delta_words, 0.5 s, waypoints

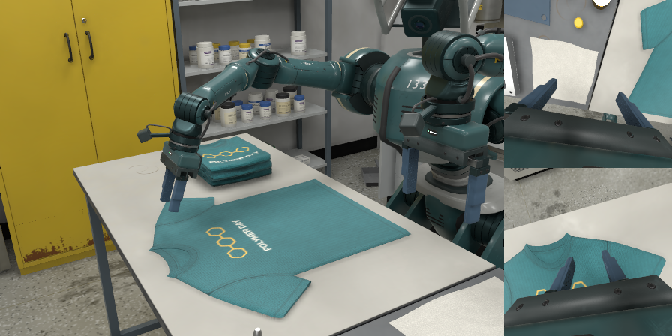R -202 468 1028, -30 94 -14, -45 -1 90, 50. L 259 331 695, 0 100 0, -46 0 89, 110. Base. Camera 1348, -2 36 93, 100 5 0

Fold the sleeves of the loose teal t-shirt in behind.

R left 3 down 6 near 1 tipaway 0 L right 0 B500500500
